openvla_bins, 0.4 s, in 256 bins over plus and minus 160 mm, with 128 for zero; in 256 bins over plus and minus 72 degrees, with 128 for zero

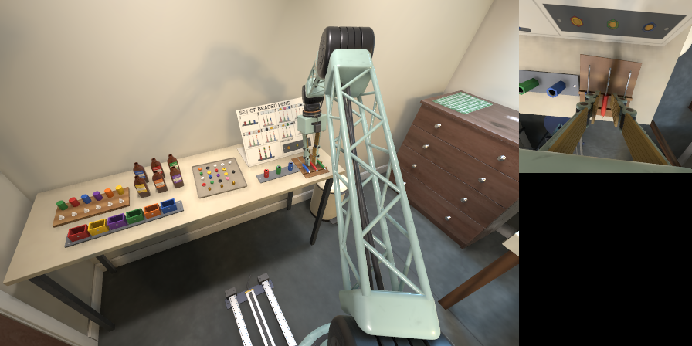R 275 -69 1216, 9 88 46, 94 -24 26, 28. Camera 803, 0 -74 -67

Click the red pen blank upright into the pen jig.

128 128 128 128 128 128 0
